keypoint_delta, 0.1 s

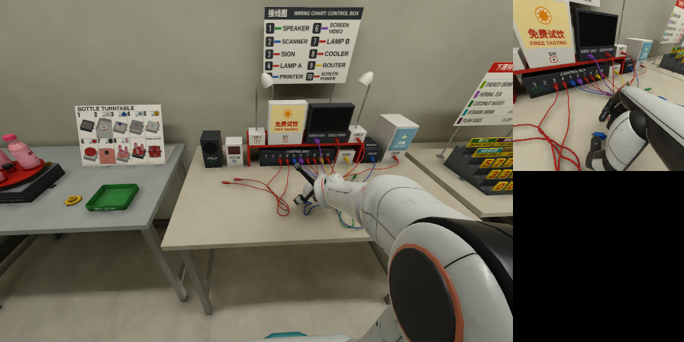R 190 568 593, -36 85 38, 71 -2 71, 22, tips 23 36 154, 24 97 157, 9 62 105, -14 57 94, -31 56 84. Base. Head -3 37. Camera 622, 0 60 80, 100 0 0

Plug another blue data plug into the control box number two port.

R499501499504501502498501496t500501500i500499500m500500500r500500500l500500500 B500500500
